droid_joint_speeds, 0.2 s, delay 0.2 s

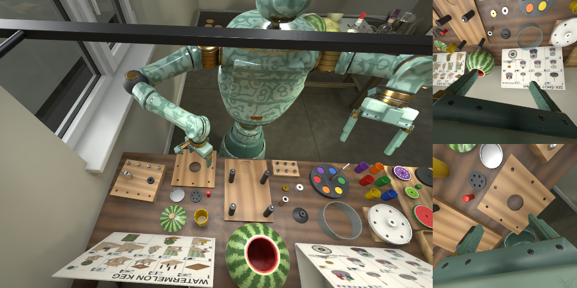R joints 88 60 -96 122 -131 98 73, 389 -260 152, 0 -1 -100, -64 -77 1, 96. L joints 111 62 -75 118 124 -106 71, 472 249 421, 47 -17 -87, 34 94 1, 110. Torso joints 360. Base. Camera 810 -176 877, -56 -2 -83, -5 100 1

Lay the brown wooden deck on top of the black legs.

[-0.21, 0.37, -0.24, -0.13, -0.03, -0.54, -1.26, 0.13, 0.00, 0.00, 0.00, 0.00, 0.00, 0.00, -0.01, 0.00, 0.000, 0.000, 0.000, 0.00]
